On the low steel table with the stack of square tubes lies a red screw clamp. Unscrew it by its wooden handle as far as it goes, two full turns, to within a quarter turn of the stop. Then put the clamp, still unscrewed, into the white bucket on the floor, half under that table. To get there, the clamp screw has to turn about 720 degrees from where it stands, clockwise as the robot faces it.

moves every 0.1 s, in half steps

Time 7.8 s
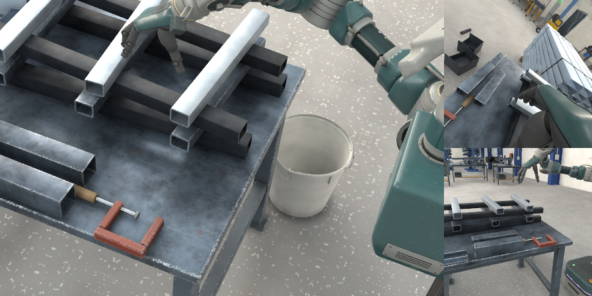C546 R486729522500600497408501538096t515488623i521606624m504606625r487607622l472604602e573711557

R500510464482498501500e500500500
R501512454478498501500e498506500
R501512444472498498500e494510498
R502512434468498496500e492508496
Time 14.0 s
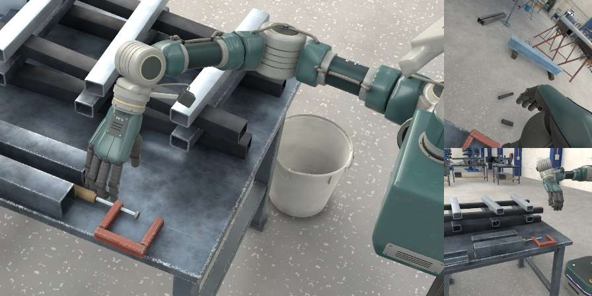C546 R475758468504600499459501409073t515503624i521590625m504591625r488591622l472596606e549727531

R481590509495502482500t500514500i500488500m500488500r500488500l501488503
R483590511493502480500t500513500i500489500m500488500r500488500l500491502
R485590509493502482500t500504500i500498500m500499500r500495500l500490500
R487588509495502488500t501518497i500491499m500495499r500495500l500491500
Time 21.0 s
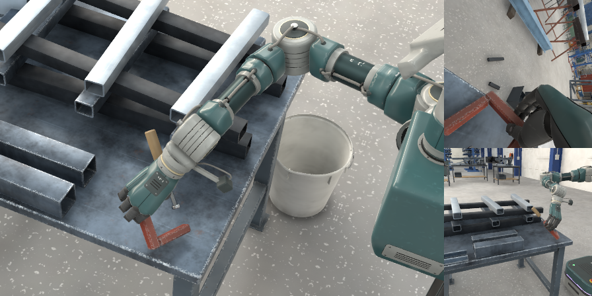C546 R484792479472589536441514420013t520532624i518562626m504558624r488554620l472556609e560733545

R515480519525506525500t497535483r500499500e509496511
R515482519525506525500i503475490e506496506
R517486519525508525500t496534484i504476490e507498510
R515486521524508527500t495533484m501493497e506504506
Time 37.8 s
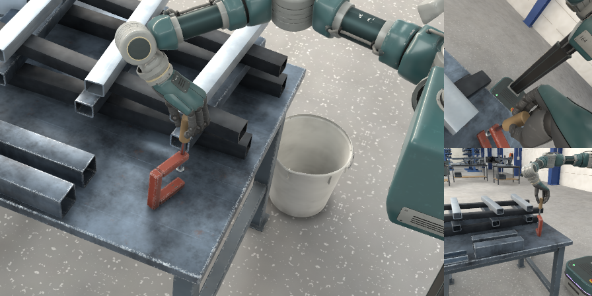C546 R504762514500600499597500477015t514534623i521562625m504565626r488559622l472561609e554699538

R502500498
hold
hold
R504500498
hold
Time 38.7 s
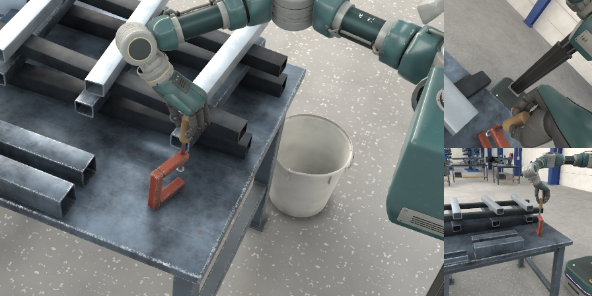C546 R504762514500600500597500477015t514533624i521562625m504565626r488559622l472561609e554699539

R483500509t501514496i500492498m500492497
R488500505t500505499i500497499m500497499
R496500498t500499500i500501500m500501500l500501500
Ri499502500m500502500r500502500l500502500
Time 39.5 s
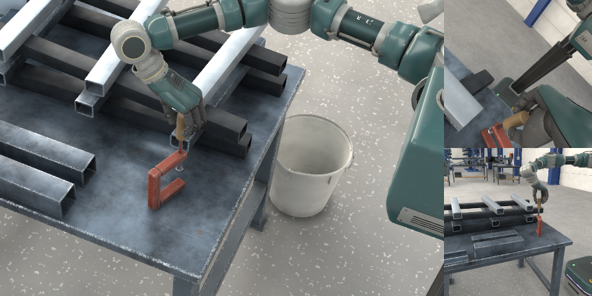C546 R502763515500600500597500477026t514527624i521568625m504570626r488565621l472567610e552699536

Rl500509500
Rt501497500i500502500
R502500498500508500500t501497500i500501500r500503500l500503500
R502500498500542500500t501492500i500505500m500506499r500507500l501508500e511502515
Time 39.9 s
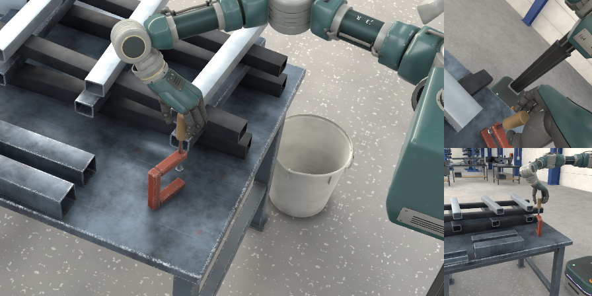C546 R502763515500600500596500471035t515522624i521573625m504572626r488573622l472574610e552700536

R502498500500580500500t500491500i500508500m500508499r500509500l501509500
R502498502500600500500r500507500
R502498500500602500500e554508563
R502498496500602500500
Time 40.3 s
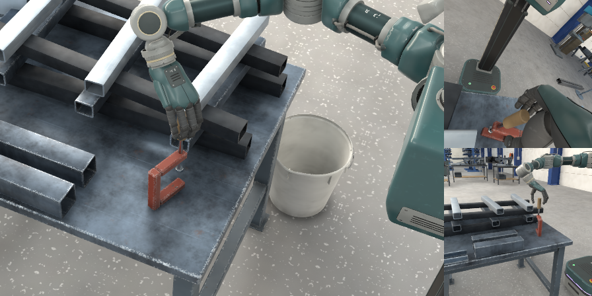C546 R502763516501600501553500415051t515514624i521580625m504580625r488581622l473583610e561701547

R502496496500604502500e572492568
R502496498498604502500
R504498498498602502500
R504500496500602502500
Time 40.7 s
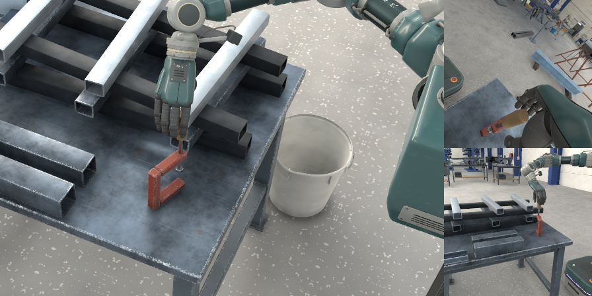C546 R502763516501600500480501402051t515514624i521580625m504580625r488581622l473583610e577699561

R502496496500600502500
R500496496498588502500e549452523
R500496496498574502500e526434507
R500498496500566500500
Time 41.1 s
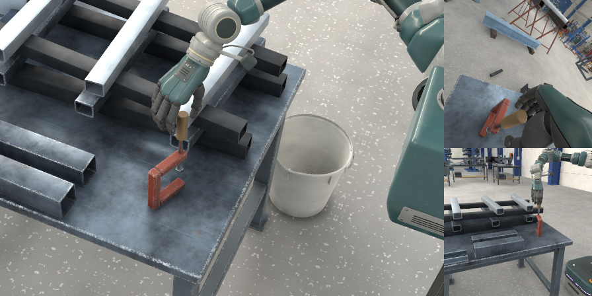C546 R502763515500600500430500428051t515514624i521580625m504580625r488581622l473583610e588689566

R502498496500560500500e499434488
R504500496500554500500e497450488
R504498494500552500500e502486498
R502500494500556500500e507526510
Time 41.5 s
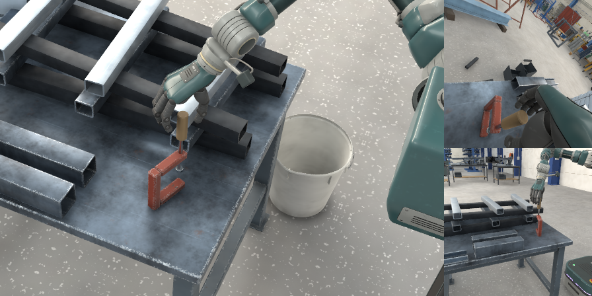C546 R502763515500600500405500467051t515514624i521580625m504580625r488581622l473583610e588680564

R500500496500566500500e501558512
R498500498500578500500e492572508
R498498500500590500500
R498498498500598500500
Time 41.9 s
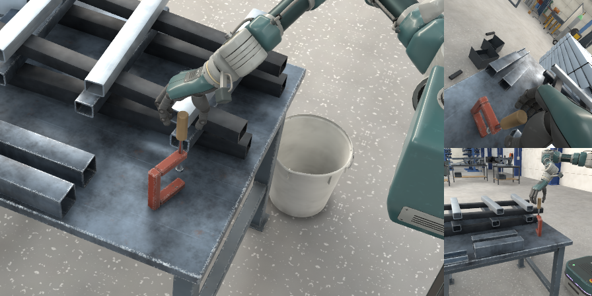C546 R502763515500600499404501527051t515514624i521580625m504580625r488581622l473583610e586692565

R498496494502602500500
R498498496502602500500t500501500r500499500l500501500e423508452
R498500498500602500500t500505500i500495500m500496500r500495500l500497500
R500500498500602498500e429514442
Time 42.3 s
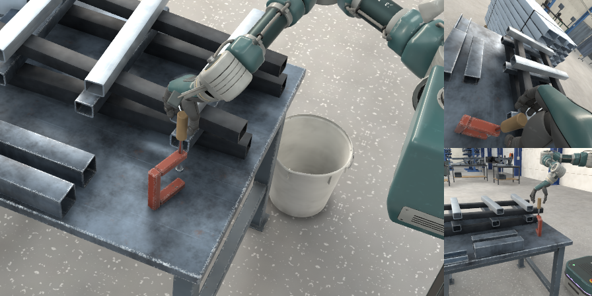C546 R502762515499600499449500586047t515516624i521578625m504578625r488578622l473582610e570694556

R502502496500602498500m500496500e433516440
R500498496502602498500t501509499i500496500l500497500
R500498496502576498500t500500501i500499500l500499500
R502502496500536498500t501507499i500496500m500498500l500498500
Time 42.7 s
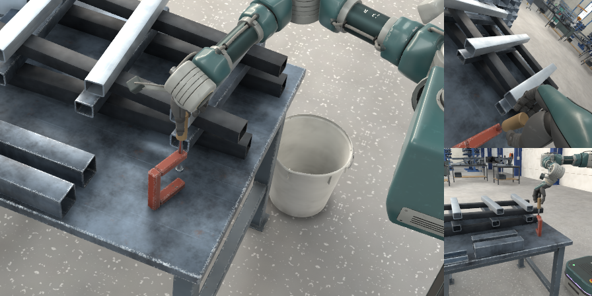C546 R502763515500600500509500600038t515521624i521574625m504576625r488576622l473579610e559699545

Rt500496500i500501500m500499500
Rt500497500
hold
hold
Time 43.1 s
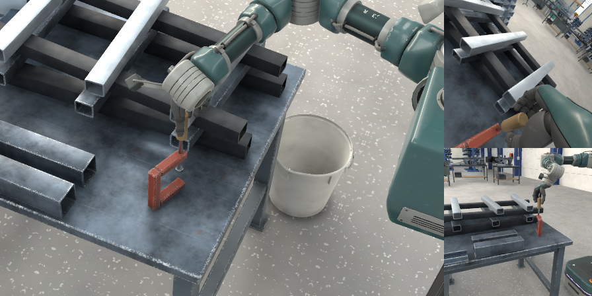C546 R502762515500600500510500599041t515519624i521575625m504575625r488576622l473578610e558699544

hold
R498498498
hold
hold
R500498496
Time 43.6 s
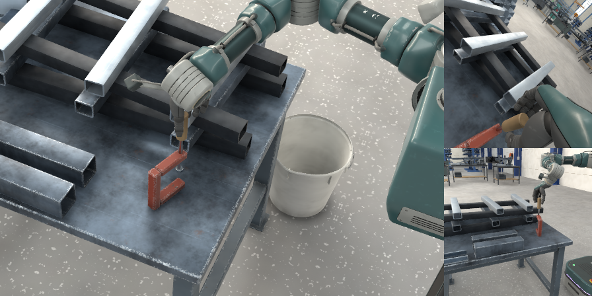C546 R501762515500600500510500600041t515519624i521575625m504575625r488576622l473578610e558699544

R500498492
R501500490e494490496
Re496490496
hold
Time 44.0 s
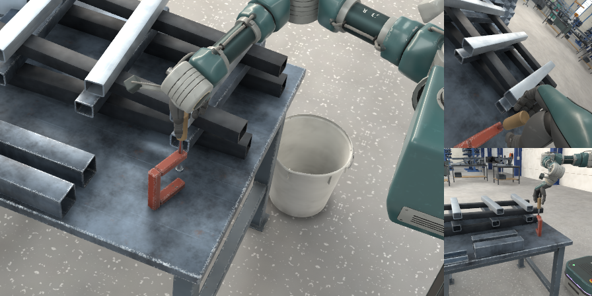C546 R501762513500600500510500600041t515519624i521575625m504575625r488576622l473578610e557698543

hold
R502498498t500505500i500495500m500495500r500494500l500496500
Rt500511500i500489500m500490500r500489500l500491500
Rt500512500i500489500m500489500r500488500l500490500
Rt500508500m500493500r500495500l500492500
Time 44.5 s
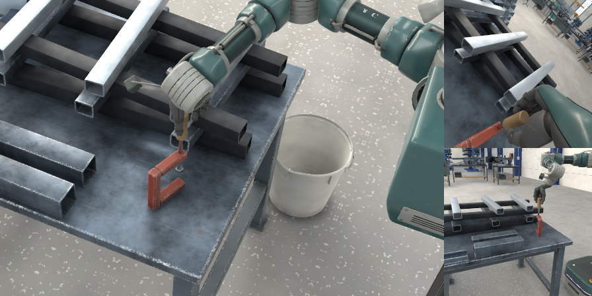C546 R501762514500600500510500600024t515527624i521566625m504566625r488567622l473570610e557698543

Rt501508498i500496499m500499500r500496500l500495500
Rt502521492i500490496m501496498
Rt504534483i499482493m501492496
Rt503525488i499485494m501492496
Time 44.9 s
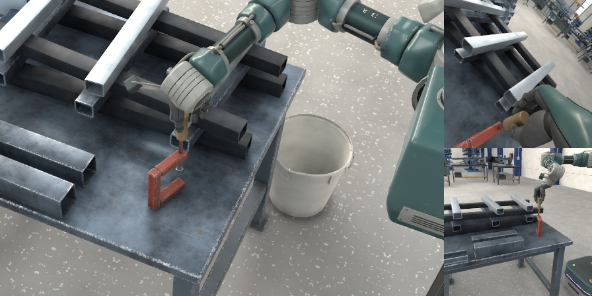C546 R501762514500600500510500600015t516535623i521564625m504566625r488563622l473565610e557698543

R502498498500476500500t502524490i499483494m500489496r500498500l500498500e508476508
R502498500500432500500t501522491r500497500l500496500e526454528
R502498498500402500500
R504498498500394500500i500484495
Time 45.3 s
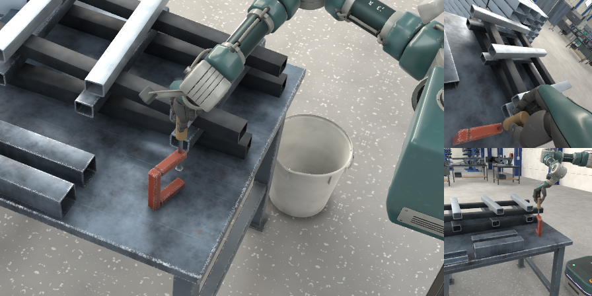C546 R501762514500600500468500595014t517535623i521563625m503565625r488560622l472562610e563691549

R502498500500392500500t501525489i500483494
R500498500500392500500t501527488i499482494m501489496
R500498498500392502500t502530486i498481492m501487495r500498500l500499500e581496555
R502498498500392502500t502528487i499482493
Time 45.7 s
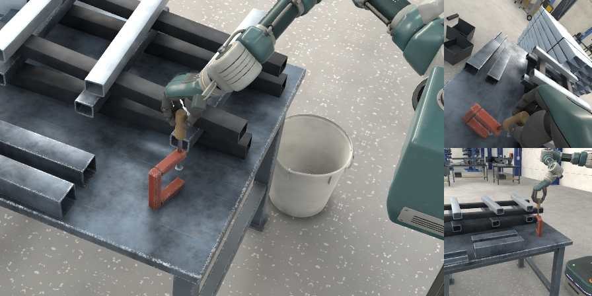C546 R501762514501600500409500543014t516535623i521562625m503565625r488559622l472561610e579690561

R500498498500400502500t502527489i500482494m501488496
R498500500498416500500t501525490i500484495e539490518
R498500498498428500500t501523491i498487496
R500500498500434500500t500518493i498492497m502491497
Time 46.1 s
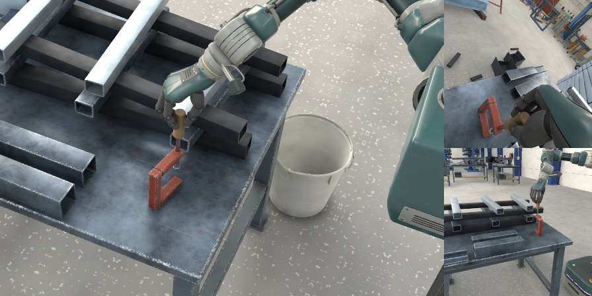C546 R501762514501600500402501479011t516535623i522559625m503565625r488558622l472560610e588687566

R500500500500438502500t499510497i498496499m502493498
R498500500500440502500t499509497i499496499e500514502
R498500498500440500500t499510497
R498500498500434500500t499511497m501489496r500498500l500498500
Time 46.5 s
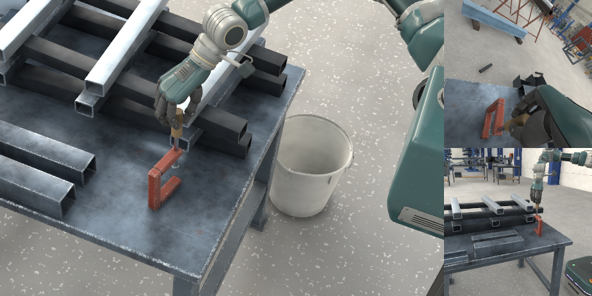C546 R501762515500600500421500438012t515534623i521557624m504565626r488558622l472560610e588690566

R500500498500424500500e474544491
R500500496500418500500t499506498i500501500m500491497
R500498496500408500500t498503499i500500499r500497499
R500498498500398500500t500505498i500499500m500497499r500498499l500499500e428530456
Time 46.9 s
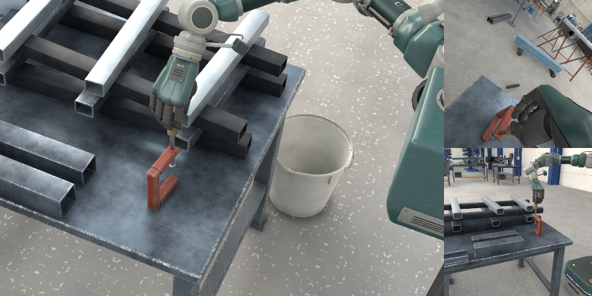C546 R501762515501600500471500404003t515539622i521556624m504558623r487556622l472558610e580699563

R498498500500392502500i500499500r500503499l500503500
R498498498502390502500t500493502i500505502m500504502r500506500l500505500e414508431
R500500498502390500500t499491504
R500500498504392500500t499492503r500503501
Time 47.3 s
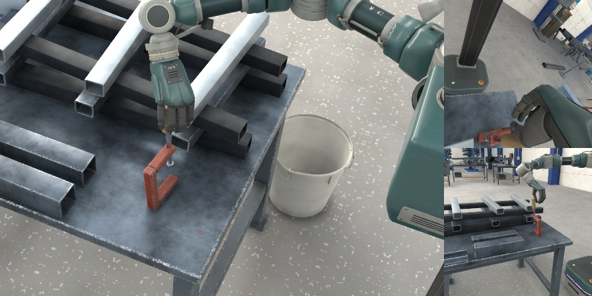C546 R500762515499600499549499413009t515535623i521559625m504560625r487560621l472562610e563702549

R500502498504392500500t500497501e430494420
R498498500504398500500
R500496500504436498500
R502498500504476498500
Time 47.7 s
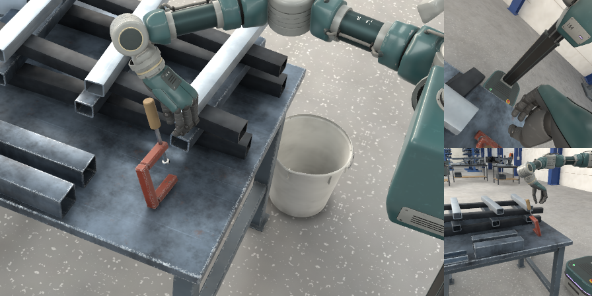C546 R500762514500600499592499460013t515533625i521561625m504560625r487561622l472563610e552701536

hold
hold
hold
hold
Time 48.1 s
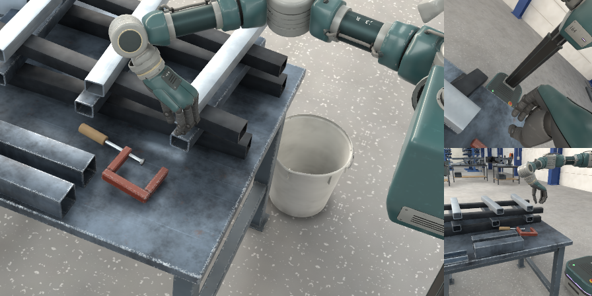C546 R500762515501600500593499464013t515533624i521561625m504560625r487561622l472563610e552700536

hold
hold
hold
hold
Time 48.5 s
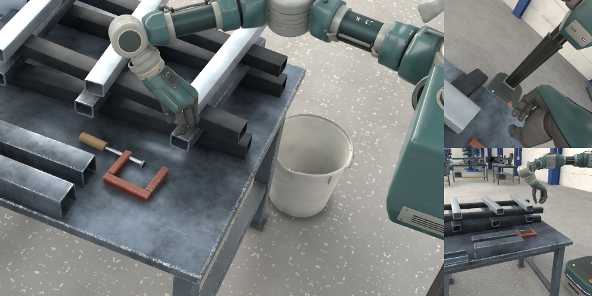C546 R500762515501600500593499464013t515533624i521561625m504560625r487561622l472563610e552700536

hold
R498502498500508500500t500496500i500505500m500505500r500504500l500505500
R492504496500516500500t500490500i500510500m500510500r500510500l501509500
R486506493500526500500t500488500i500513500m500513500r500510500l500513500
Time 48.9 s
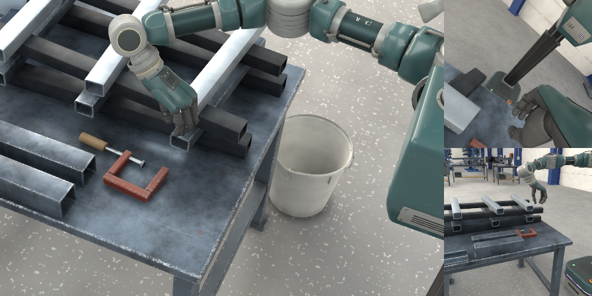C546 R499763515501600500591499458021t515529625i521565625m504565625r487565622l472567610e552701535

R484508493500532502500i500509500r500510500
R482508495500536502500t500495500
R482508495502536500500r500503500
R482508493500536500500e496506494
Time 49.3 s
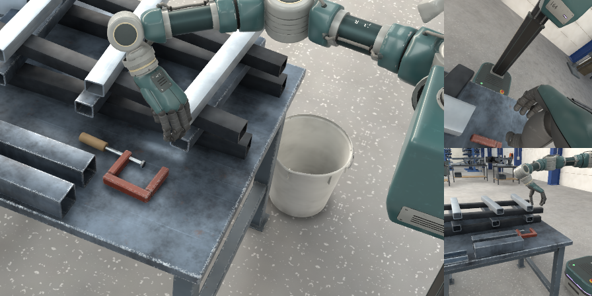C546 R495764514500600500577500437039t515520625i521574625m504574625r487575622l472577610e551704535

R482510491500536500500
R480508493500536500500
R480508493500536500500
R482508495500536502500
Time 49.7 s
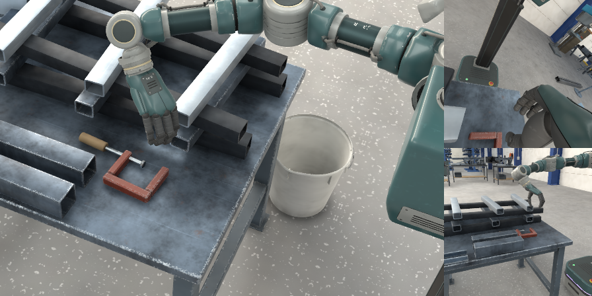C546 R490767513501600500557499418039t515520625i521574625m504574625r487575622l472577610e551705534

R482510495500536502500
R482510495500536500500
R480510493502536500500
R480508493502536502500e504502508
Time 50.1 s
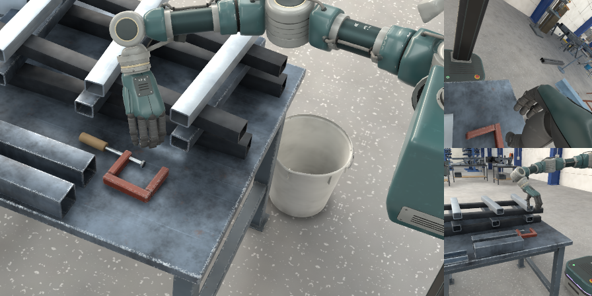C546 R486769512501600500533500406039t515520625i521574625m504574625r487575622l472577610e553708536

R482508495500536502500e503500510
R482508497500536502500
R482510497502536502500
R482510497502534500500
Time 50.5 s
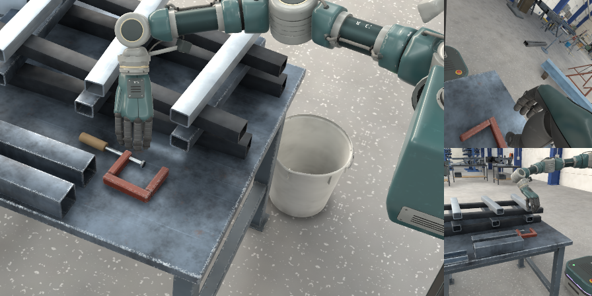C546 R481771512500600501506501400039t515520625i521574625m504574625r487575622l472577610e555708539

R482512497502534500500
R482514497504536500500
R484516499504536500500
R484524499504536500500
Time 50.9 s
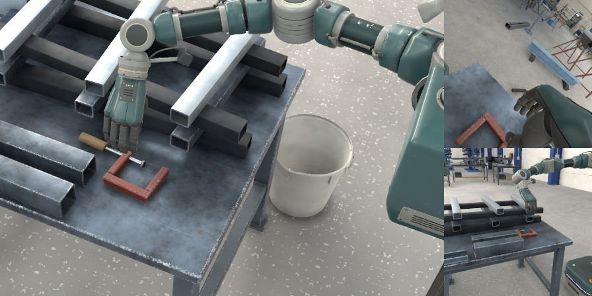C546 R477775512502600503480503402039t515520625i521574625m504574625r487575622l472577610e557709541

R484534497506534500500e500506500
R484556493506532500500e496516492
R484572491504528500500e493532482
R490572491502518500500
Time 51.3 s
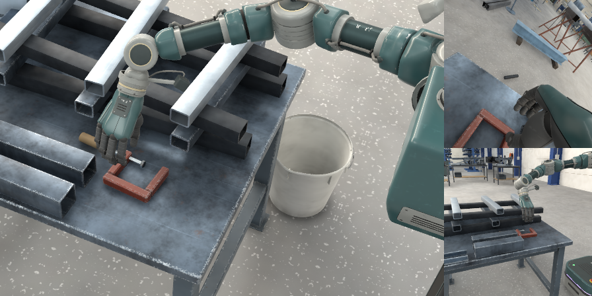C546 R473786511503600506457507410039t515520625i521574625m504574625r487575622l472577610e556713540

R496554492
R500528494
R502508496502500500500
hold
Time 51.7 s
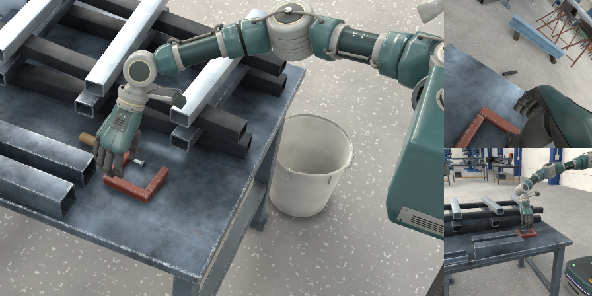C546 R473794511504600506454507412039t515520625i521574625m504574625r487575622l472577610e556717538

hold
hold
hold
R504498498
R504498500
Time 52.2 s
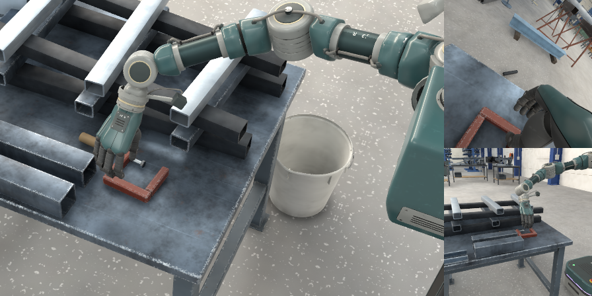C546 R473794511504600507454508411039t515520625i521574625m504574625r487575622l472577610e556717538

hold
R502498498
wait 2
R504526492
R509552488498500500500
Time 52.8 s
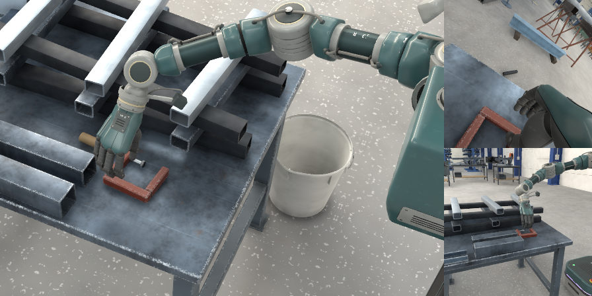C546 R473796511504600507454508412039t515520625i521574625m504574625r487575622l472577610e556718537

R509566488
R505560490500500502500
R504550492
R504534496
